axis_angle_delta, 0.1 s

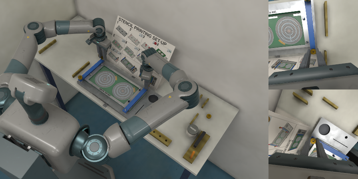R 630 -200 68, -1 0 -100, -98 -19 1, 24. L 697 148 68, -1 0 -100, 15 99 0, 24. Base. Camera -203 -545 1339, 50 26 -83, 46 -89 0

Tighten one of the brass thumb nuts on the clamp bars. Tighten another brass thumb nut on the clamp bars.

right position: -0.1 0.1 0.1; rotation: 0.00 0.00 -1.00 35.2; gripper: 1.8
left position: 0.1 -0.1 0.0; rotation: -0.01 0.00 -1.00 35.5; gripper: 1.9
base: 0.0 0.0 0.0
